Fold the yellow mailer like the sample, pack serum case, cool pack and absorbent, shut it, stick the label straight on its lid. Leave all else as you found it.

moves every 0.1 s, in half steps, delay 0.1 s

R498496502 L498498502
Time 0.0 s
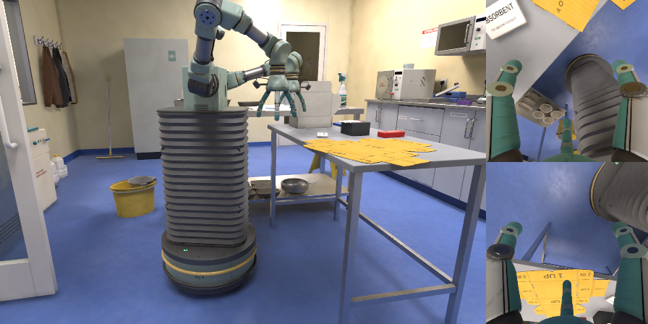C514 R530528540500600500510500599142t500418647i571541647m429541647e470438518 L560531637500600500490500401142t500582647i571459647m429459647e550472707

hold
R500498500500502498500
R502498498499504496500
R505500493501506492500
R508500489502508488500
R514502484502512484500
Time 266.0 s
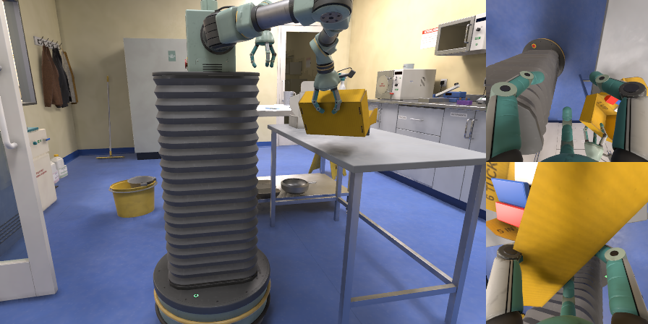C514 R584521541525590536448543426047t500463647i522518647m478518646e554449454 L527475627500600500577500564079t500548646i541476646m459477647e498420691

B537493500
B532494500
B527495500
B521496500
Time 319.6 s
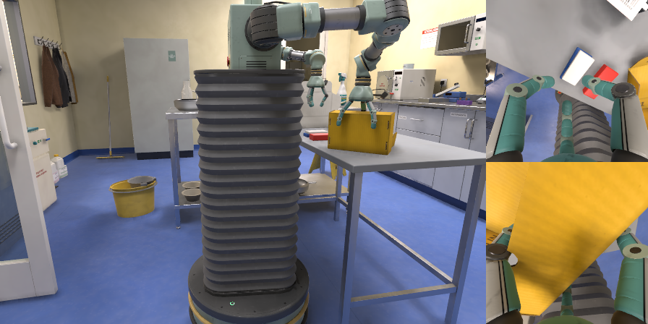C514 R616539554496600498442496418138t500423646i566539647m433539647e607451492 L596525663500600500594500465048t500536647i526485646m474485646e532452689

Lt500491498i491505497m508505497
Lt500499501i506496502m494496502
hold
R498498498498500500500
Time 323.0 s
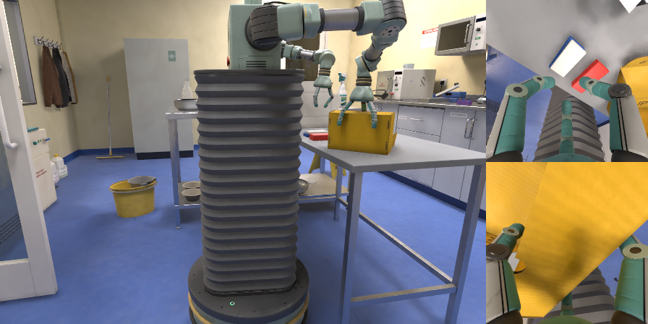C514 R617539555494600494443491419138t500423646i566539647m433539647e607451496 L601525652486599495597513480044t500530647i526485646m474485646e547451684

R496422501 L542500401489462534500
R498408498 L542500401489462534500
R495394493500502500500 L542500401489460536500
R493390477500510500500 L542500401489460534500
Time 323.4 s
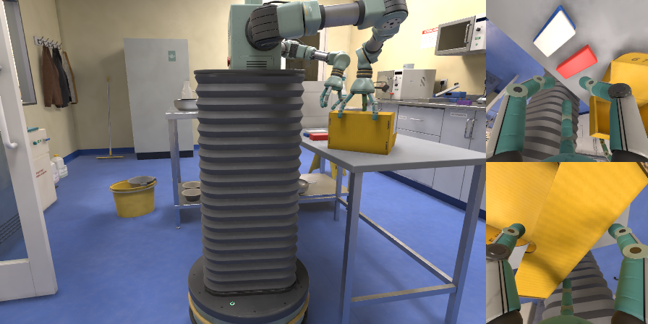C514 R617529556494600494443491419138t500423646i566539647m433539647e607444495 L608526637470594485595530499044t500530647i526485646m474485646e563453674

R485394450502522498500 L542500403489460534500
R475406423502534498500 L542500403489462534500
R468420404502544498500 L542500401489462534500
R464432392500550498500 L542500401489462536500
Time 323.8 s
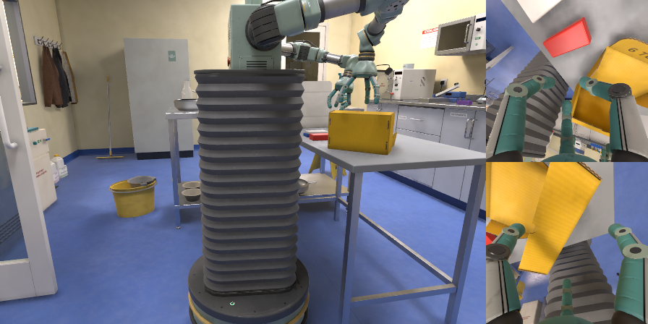C514 R615514551495600495436492424138t500423646i566539647m433539647e604433488 L614526622458586472587548516044t500530647i526485646m474485646e575457663

R465440388500552498500 L540502401489462534500
R465446386500552498500 L540500403489462534500
R463446388500552498500 L540502403489462534500
R463446388499552496500 L538502403489460534500
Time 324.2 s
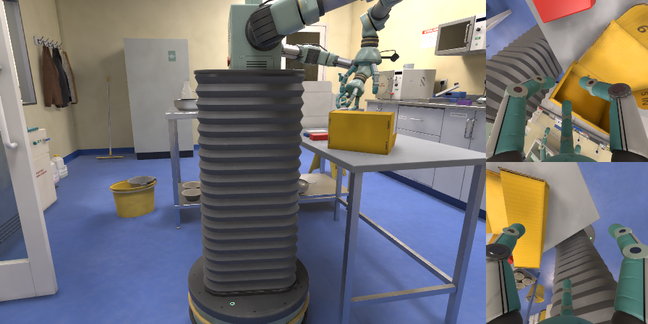C514 R611504534495600496418494443138t500423646i566539647m433539647e599427470 L621526606450575458571564529044t500530647i526485646m474485646e584463651

R463446388499552496500 L538502403489460534500
R463446388499552496500 L538502403489460534500
R463446388500552498500 L538500403489462534500
R468452404500546498500 L530500415490466530500
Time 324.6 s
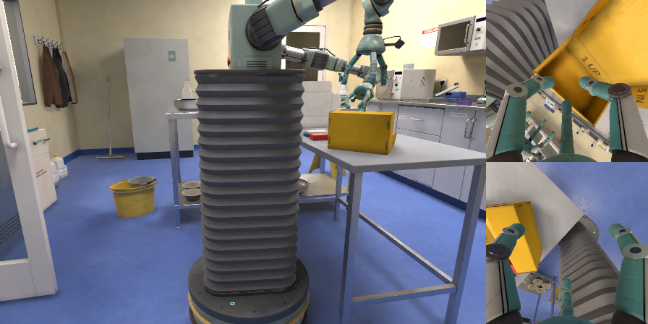C514 R606496517496600498405496468138t500423646i566539647m433539647e590423452 L628526592447563443551577537044t500530647i526485646m474485646e591470637

R476468435500532500500 L518498441
R487482468 L506498471496488511500
hold
L494498501
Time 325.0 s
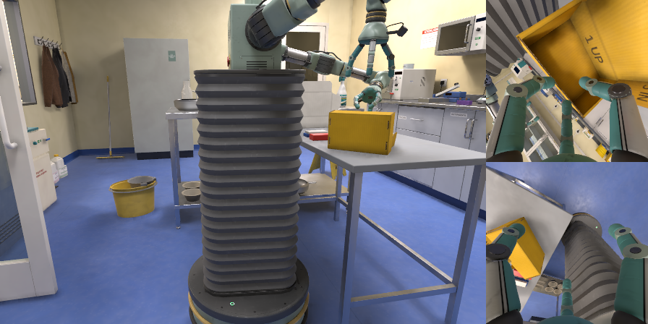C514 R602490505497600499401497488138t500423646i566539647m433539647e581422440 L632526580448553433535584540044t500530647i526485646m474485646e594475624

hold
hold
hold
hold
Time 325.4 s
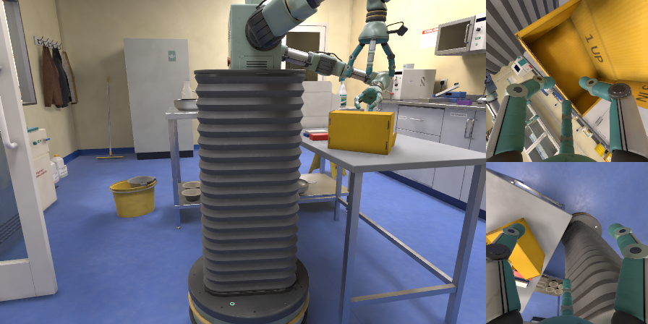C514 R602490505496600499401496488138t500423646i566539647m433539647e581422439 L633527580448552432534585540044t500530647i526485646m474485646e595476622

hold
hold
hold
R487482470500516498500 L489498477497494507500
R476466435500530498500 L486498458494490511500
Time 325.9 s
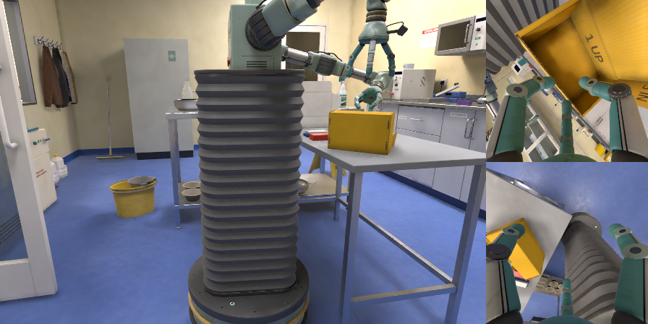C514 R602490505496600499401496488138t500423646i566539647m433539647e581422439 L633527580448553432534585540044t500530647i526485646m474485646e595476622

R468452404499544496500 L485498454492490513500
R462446390499550496500e407500415 L485496468
R461446388499552496500e401504418
R464446390499554496500
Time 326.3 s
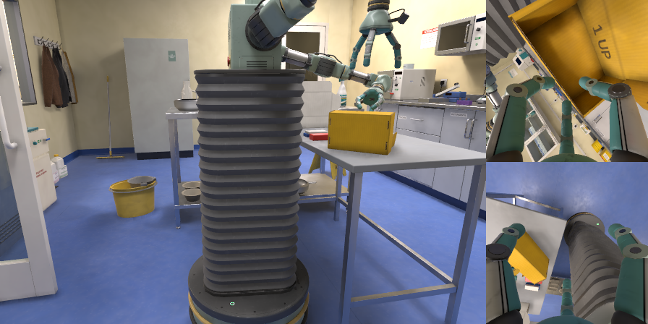C514 R598484491498600499401498510138t500423646i566539647m433539647e571422429 L632527574448547428527588538044t500530647i526485646m474485646e594478621

R464446394500554498500
R467448400500550498500
R473460427500538498500
R483476456
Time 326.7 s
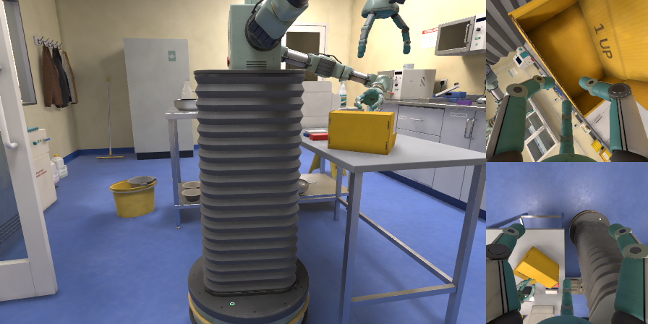C514 R593476475500600500407500537138t500423646i566539647m433539647e555424417 L632527574448547428527588538044t500530647i526485646m474485646e594478621

hold
hold
hold
hold
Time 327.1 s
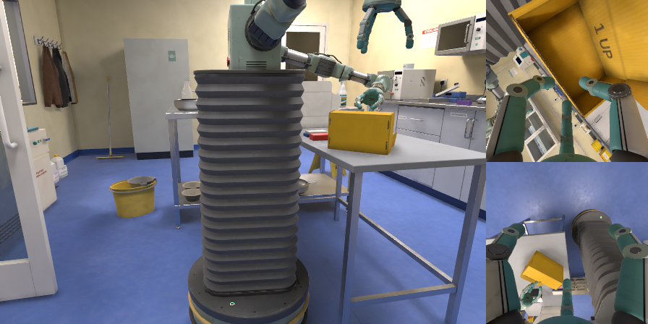C514 R592474471500600500410500543138t500423646i566539647m433539647e550426414 L632527574449547428527588538044t500530647i526485646m474485646e594478621

R496496503
hold
hold
R497496505
R497496505
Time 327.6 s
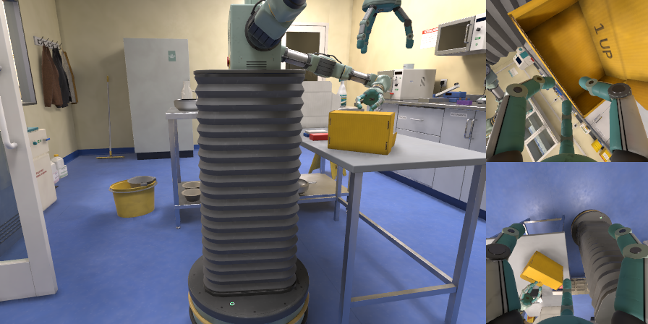C514 R591474471500600500410500543138t500423646i566539647m433539647e550426414 L632527574448547428527588538044t500530647i526485646m474485646e594478621

hold
hold
hold
L480496487
L470496472500502500500
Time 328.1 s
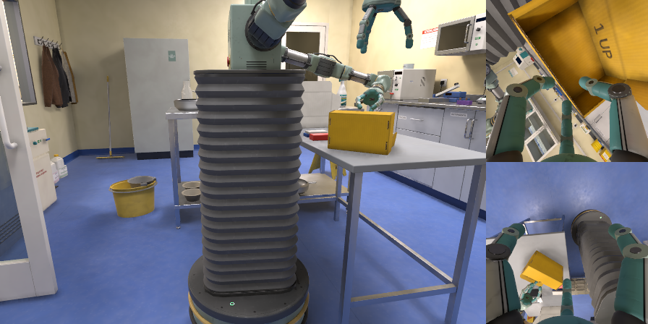C514 R591474471500600500410500543138t500423646i566539647m433539647e551426414 L632527574449547428527588538044t500530647i526485646m474485646e594478621

L460496459
L457496458
L459496457
L464496461
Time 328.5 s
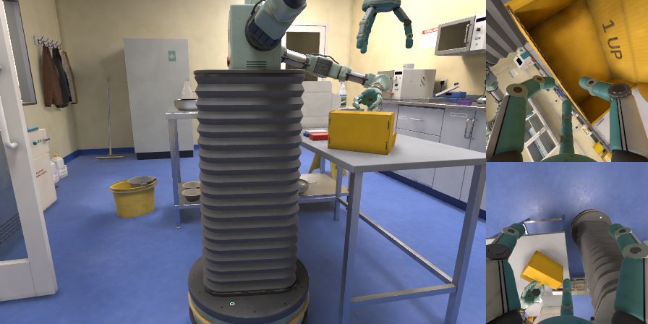C514 R591474471500600500410500543138t500423646i566539647m433539647e551426414 L627527568448547429527588538044t500530647i526485646m474485646e592479628

L474496472
L484496484
hold
L494496499
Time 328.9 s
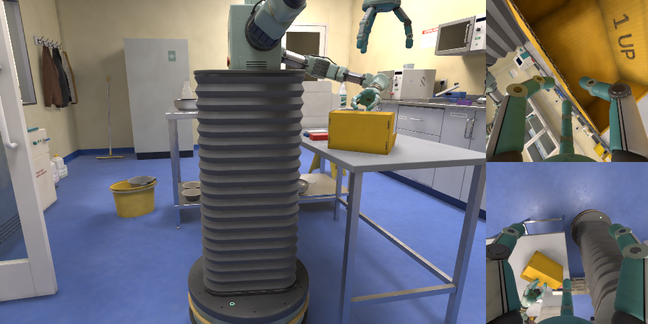C514 R591474471500600500410500543138t500423646i566539647m433539647e551426414 L623527564448547429527588538044t500530647i526485646m474485646e591480632

hold
hold
Lt500496500i497502500m503502500
Lt500495500i496502500
Lt500495500i496502500m503502500
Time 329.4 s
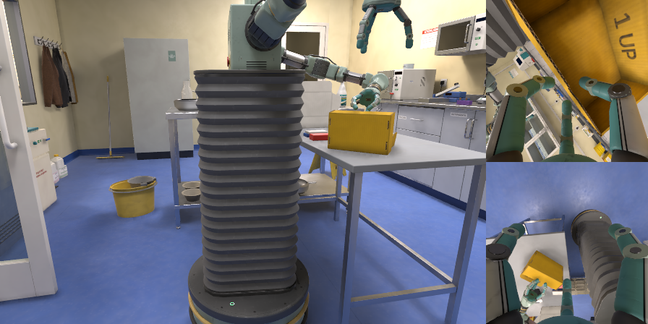C514 R591474471500600500410500543138t500423646i566539647m433539647e551426414 L623527564448547429527588538043t500530647i526485646m475485646e591480632

Lt500495500i496502500m503502500
Lt500495500i496502500m503502500
Lt500495500i496503500m503502500
Lt500495500i496503500m503502500
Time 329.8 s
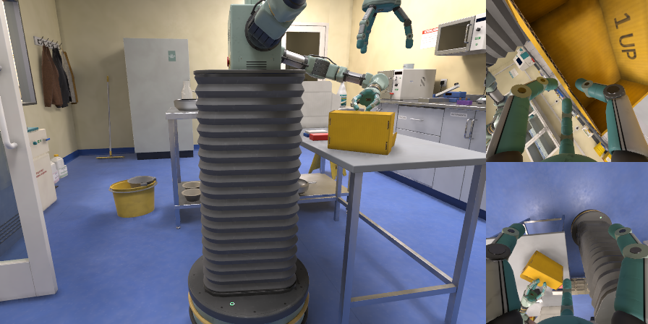C514 R591474471500600500410500543138t500423646i566539647m433539647e551426414 L623527564448547429527588538032t500523647i521488646m478487646e591480632

Lt500495500i496503500m503502500
Lt500495500i496502500m503502500
Lt500495500i496502500m504502500
Lt500495500i496502500m504502500
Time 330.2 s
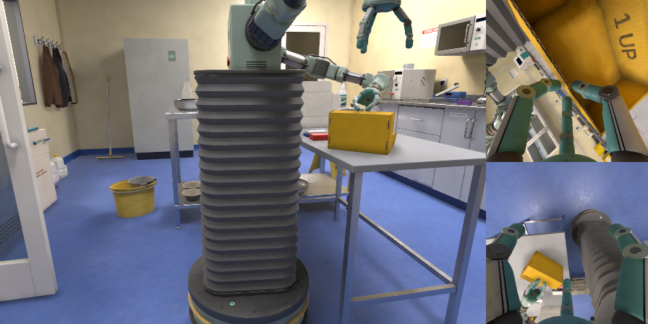C514 R591474471500600500410500543138t500423646i566539647m433539647e551426414 L623527564448547429527588538021t500517647i516491646m482489646e591480632

Lt500495500i496502500m504502500
Lt500495500i496502500m504502500
Lt500500499i496503500m504502500
Lt500501499i496503500m504502500
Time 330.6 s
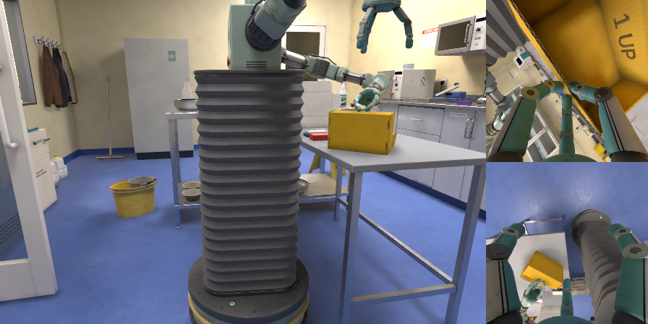C514 R591474471500600500410500543138t500423646i566539647m433539647e551426414 L623527564448547429527588538012t500512647i512493647m486492646e591480632

Li495504499m504502500
L496498503500500498500i495504499m504503500
Li495504499m504503500
Li495504499m504503500
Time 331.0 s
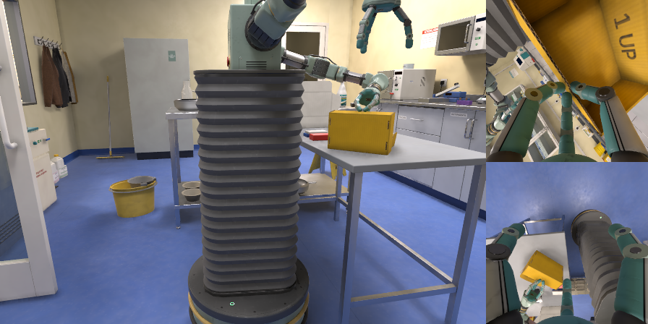C514 R591474471500600500410500543138t500423646i566539647m433539647e551426414 L623526564448547429527588538008t500514647i509494647m490494647e591480632

Lm505503500
L496500501i497503498m502502498
Lt500494497i492507494m507505495
Lt500489495i486510490m513509491
Lt500486493i483512487m516510488
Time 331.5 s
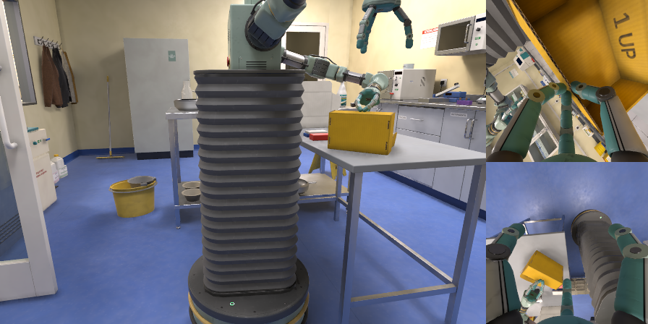C514 R591474471500600500410500543138t500423646i566539647m433539647e551426414 L623526564448547429528588538004t500514646i506495647m493495647e591480632

hold
Lm515510489
Li484511489
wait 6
L496498503
hold
L496496503
hold
hold
L496494503
hold
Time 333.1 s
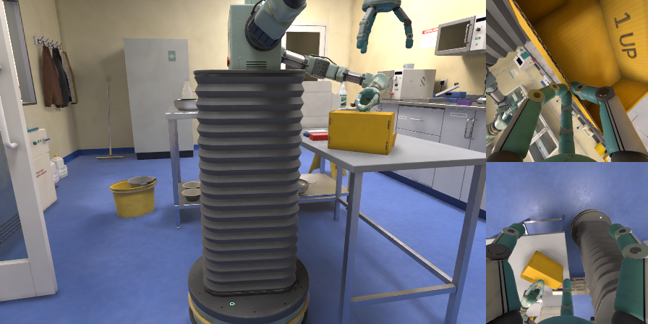C514 R591474471500600500410500543138t500423646i566539647m433539647e551426414 L623526564448547428528588538002t500513646i505495646m494496646e591480632

hold
hold
hold
hold
L496498503
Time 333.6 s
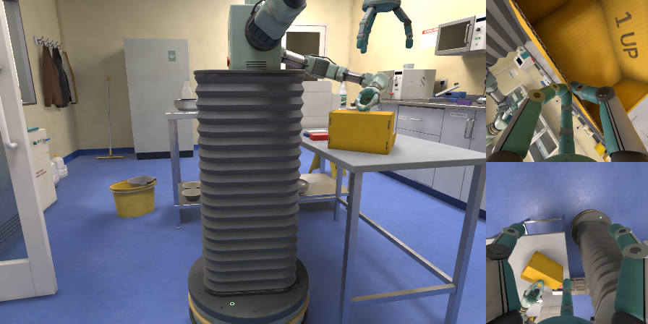C514 R591474471500600500410500543138t500423646i566539647m433539647e551426414 L623526564448547428528588538002t500513646i505496646m494496646e591479632

L495498505
hold
hold
hold
L484492484507500495500
